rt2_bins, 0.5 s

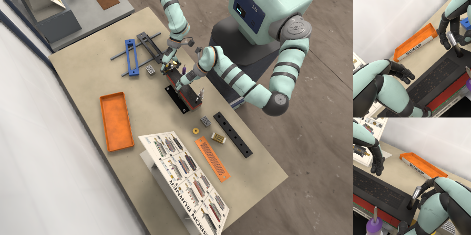R 516 19 101, -2 44 -90, 100 6 0, 35, tips 13 7 93, 13 72 93, 5 36 63. L 512 116 111, 6 -7 -100, -100 -6 -5, 57, tips 13 -5 105, 18 -74 105, 3 -75 105. Base. Camera 782 453 940, -18 -26 -95, -85 52 2

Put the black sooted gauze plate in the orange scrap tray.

0 128 128 127 128 128 128 173 128 133 126 128 123 126 128 128 128 128 128 128 128 128 128 72 128 128 128 128 128 128 128 128 128 128 128 128
